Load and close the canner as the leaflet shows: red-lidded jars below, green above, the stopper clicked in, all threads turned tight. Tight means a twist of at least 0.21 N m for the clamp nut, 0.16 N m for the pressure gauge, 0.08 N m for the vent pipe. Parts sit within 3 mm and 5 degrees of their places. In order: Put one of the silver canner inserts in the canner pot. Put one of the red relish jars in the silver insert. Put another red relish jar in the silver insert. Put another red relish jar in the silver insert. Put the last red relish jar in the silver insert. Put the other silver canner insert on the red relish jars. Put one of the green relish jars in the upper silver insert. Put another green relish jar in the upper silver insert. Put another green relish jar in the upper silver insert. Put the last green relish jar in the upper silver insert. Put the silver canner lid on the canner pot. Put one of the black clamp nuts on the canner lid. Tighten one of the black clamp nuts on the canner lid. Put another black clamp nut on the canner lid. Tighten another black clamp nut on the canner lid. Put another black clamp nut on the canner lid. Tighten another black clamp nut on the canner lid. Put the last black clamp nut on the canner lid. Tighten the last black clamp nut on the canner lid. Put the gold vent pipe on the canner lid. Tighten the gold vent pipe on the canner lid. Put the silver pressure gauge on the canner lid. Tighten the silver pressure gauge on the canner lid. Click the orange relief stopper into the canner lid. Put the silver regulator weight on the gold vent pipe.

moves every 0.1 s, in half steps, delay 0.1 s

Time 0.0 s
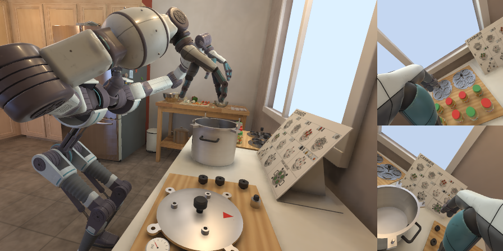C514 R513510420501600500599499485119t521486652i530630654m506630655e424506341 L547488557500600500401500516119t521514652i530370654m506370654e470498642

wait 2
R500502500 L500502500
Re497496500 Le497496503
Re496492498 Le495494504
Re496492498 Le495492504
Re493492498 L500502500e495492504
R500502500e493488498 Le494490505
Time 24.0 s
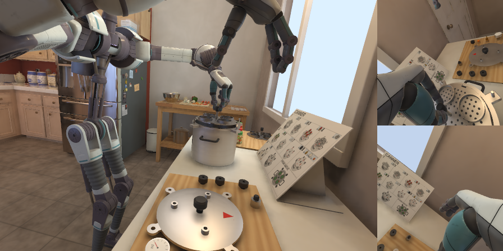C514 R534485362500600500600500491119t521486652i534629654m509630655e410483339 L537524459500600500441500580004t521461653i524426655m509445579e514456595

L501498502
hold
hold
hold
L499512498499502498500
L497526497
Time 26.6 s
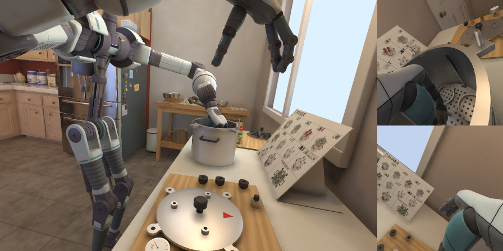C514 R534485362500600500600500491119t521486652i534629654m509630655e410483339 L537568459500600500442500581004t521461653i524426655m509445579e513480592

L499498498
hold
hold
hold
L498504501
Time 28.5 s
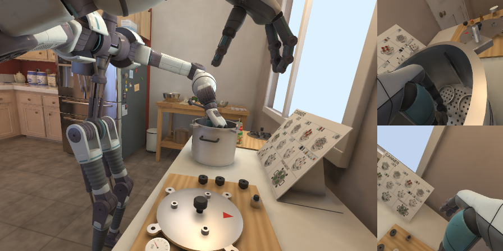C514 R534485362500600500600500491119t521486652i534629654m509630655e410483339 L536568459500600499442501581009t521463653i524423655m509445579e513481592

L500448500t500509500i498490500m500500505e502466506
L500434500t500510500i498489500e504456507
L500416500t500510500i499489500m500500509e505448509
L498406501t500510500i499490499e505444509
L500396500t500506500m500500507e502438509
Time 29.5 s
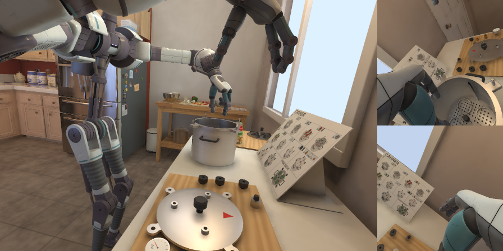C514 R534485362500600500600500491119t521486652i534629654m509630655e410482339 L540528468503600500444501583035t521481653i521404654m509446593e510457604

L534516597503510495500e462500576
L535516598505510493500e460500573
L534518597505510493500e457500570
L533524595503508495500e457504564
L533528592503508495500e459506557
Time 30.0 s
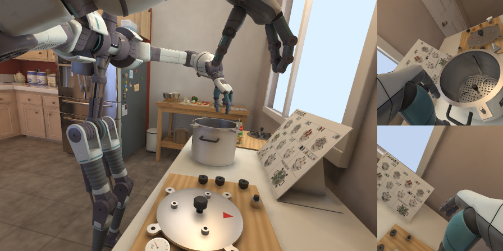C514 R534485362500600500600500491119t521486652i534629654m509630655e410483339 L550533495510599503452502588035t521481653i521404654m509446593e499457624

L532540588506508495500e463510549
L530552582506508495500e468516543
L527558576503508495500e470518536
L524560566505506496500
L521552553503504497500
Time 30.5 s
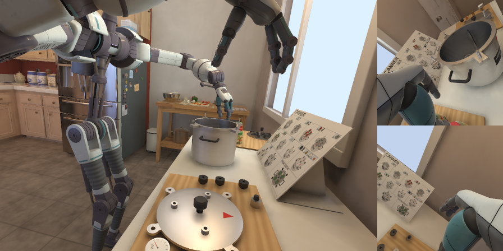C514 R534485362500600500600500491119t521486652i534629654m509630655e410483339 L558547517515599506459500591035t521481653i521404654m509446593e490461635

L512552537502504499500
L507546520502502499500
L504534507
L501524502
L500512500
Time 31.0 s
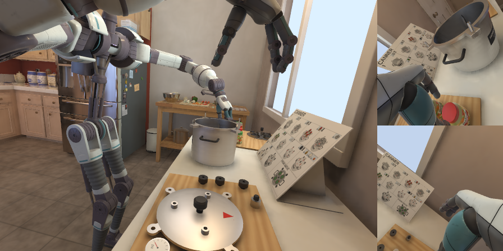C514 R534485362500600500600500491119t521486652i534629654m509630655e410482339 L560558522515599507461500592035t521481653i521404654m509446593e489466636

hold
hold
L500500500
L500504500
L500514500
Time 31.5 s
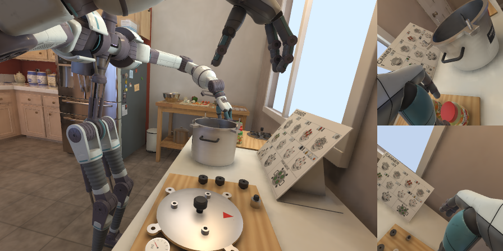C514 R534485362500600500600500491119t521486652i534629654m509630655e410482339 L560558522516599507461500592035t521481653i521404654m509446593e489466636

L502524499
L502528499e506506495
L500528500e506506495
L500522500e502508496
L500516500e500506497
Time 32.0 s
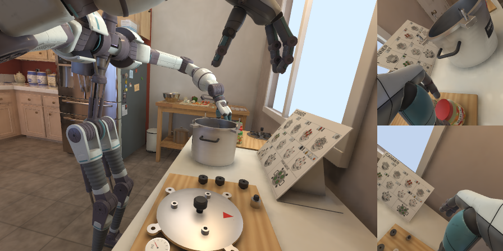C514 R534485362500600500600500491119t521486652i534629654m509630655e410483339 L560565522515599507461500592035t521481653i521404654m509446593e490469635

hold
hold
hold
hold
hold
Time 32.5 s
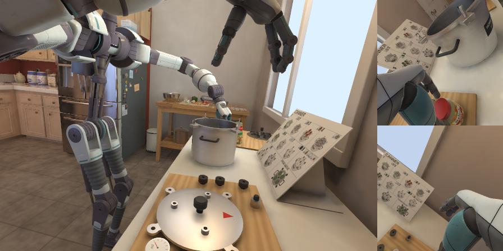C514 R534485362500600500600500491119t521486652i534629654m509630655e410482339 L560566522516599507461500592035t521481653i521404654m509446593e490469634

hold
Lt500495500i500503500
L500500500t500494500i500504500
Lt500494500i500504500
Lt500495500i500504500
Lt500501500i500504501
Li500504501
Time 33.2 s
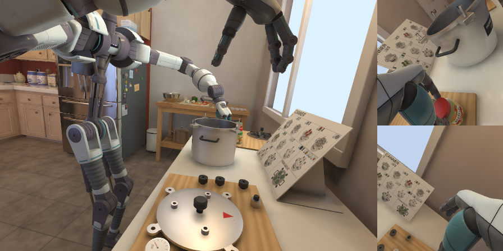C514 R534485362500600500600500491119t521486652i534629654m509630655e410483339 L560566522516599507461500592027t521475653i522409655m509446593e490469634

Li501505500
Li501507500
Lt501498500i501503500
Lt501491499i501508498m500500499
Lt502484497i502514496m500501496
Lt501481496i502518495
L500492500m500500496
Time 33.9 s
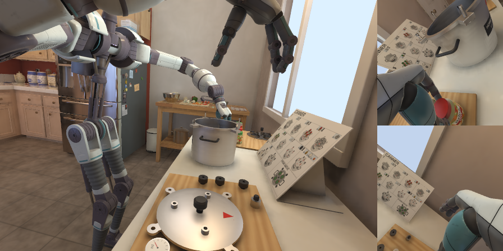C514 R534485362500600500600500491119t521486652i534629654m509630655e410483339 L560566522516599507461500592025t521475653i523414655m509446590e490469634

L500478500i502518496m500500496
L500458497i503518496m500500496
L498442494m500500496
L494428484
L493418470m500500496e506466495
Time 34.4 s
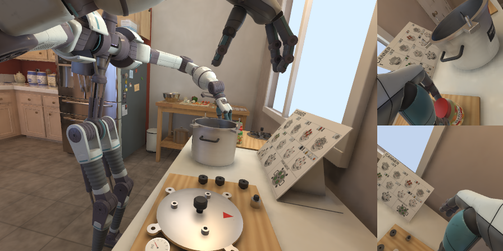C514 R534485362500600500600500491119t521486652i534629654m509630655e410483339 L560557521516599507461500592024t521475653i523414655m509446584e489465636

L491414455500500500500e516462484
L492414447500498500500e520464478
L491416442t502482497m500499498e522466474
L491414442e524464469
L490420438e527466464
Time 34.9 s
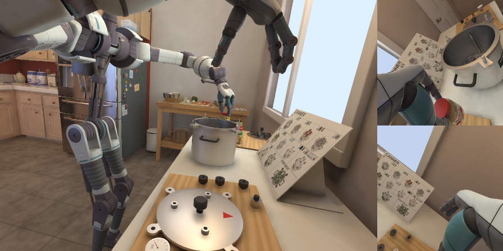C514 R534485362500600500600500491119t521486652i534629654m509630655e410482339 L558533508516598507460500592025t521475653i523414655m509446580e494455630

L486430431500498500500e532470455
L487440419e536470446
L484458409500498500500e541476434
L483476405e544484424
L484484404500498500500e542488423
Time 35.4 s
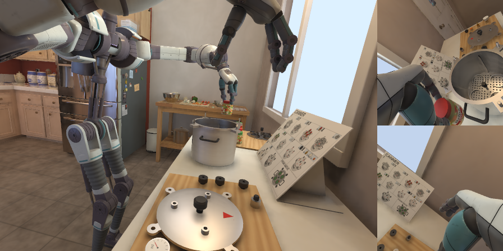C514 R534485362500600500600500491119t521486652i534629654m509630655e410483339 L553518487516599507458500591025t521475653i523414655m509445579e505448614

L485486408e538490424
L484494419500498500500e532496429
L488506442e522502448
L493524467e513512468
L497536487e507520486
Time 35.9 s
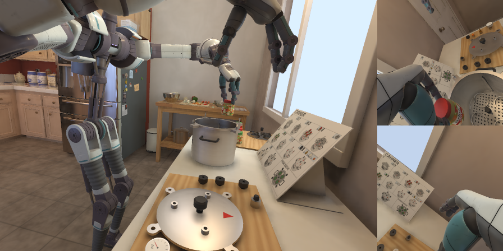C514 R534485362500600500600500491119t521486652i534629654m509630655e410482339 L550517466515599508457500590025t521475653i523414655m509445579e512448598

L500528497499500498500e503516497
L501516502
hold
hold
hold
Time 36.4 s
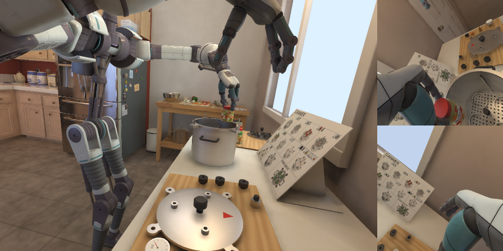C514 R534485362500600500600500491119t521486652i534629654m509630655e410483339 L550523465516598507457500590025t521475653i523414655m509445579e513450597

hold
L500514500
L500530500500500503500
L500548500
L502560499e503530495
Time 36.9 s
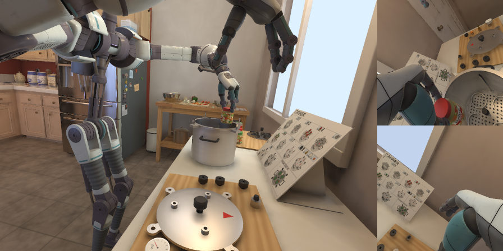C514 R534485362500600500600500491119t521486652i534629654m509630655e410483339 L550528465514599507457500590025t521475653i523414655m509445579e513454597

L500578500e504540492
L500586500e502548493
L498588501e502550493
L500580500e502546493
L501568502e500540494
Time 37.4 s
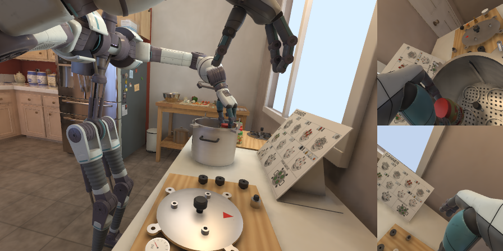C514 R534485362500600500600500491119t521486652i534629654m509630655e410483339 L550549465514599507457499590025t521475653i523414655m509445579e514466594

L500554500e499534496
L499540498e499524496
L497532500e499520496
L498524501e499516498
L500520500e499512498
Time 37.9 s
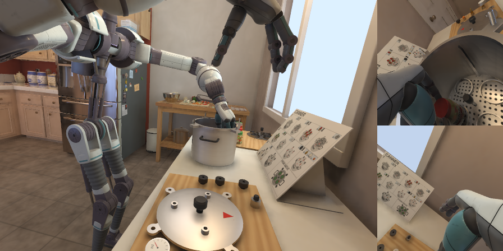C514 R534485362500600500600500491119t521486652i534629654m509630655e410483339 L550563465514599507457500590025t521475653i523414655m509445579e514473593

L500520500e499512498
L500516500e499510498
L500508500e500506500
Le500502500
L498502501
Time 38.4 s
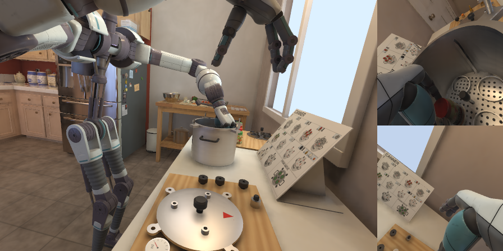C514 R534485362500600500600500491119t521486652i534629654m509630655e410483339 L550566465515599507457500590025t521475653i523414655m509445579e513475593

hold
Lt502486498i501514497m500499499
Lt501495499i501505499m500499500
L501500502t500501500i501500500m500501500
Li500499500m500501501
Lt500501500
L500498500t500501500i500499500
L500494500t500503500i500498500
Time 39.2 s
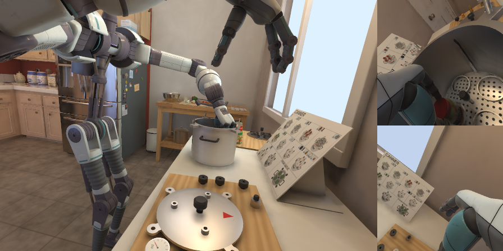C514 R534485362500600500600500491119t521486652i534629654m509630655e410483339 L550566465515599507457500590028t521477653i523412655m509445580e513475593

L500482500t500506500i499492500m500500504
L500466500i499492500m500500507
L500446500t501502500m500500507e502466506
L499432498m500500507e501454507
L500414497m500500506e501446507
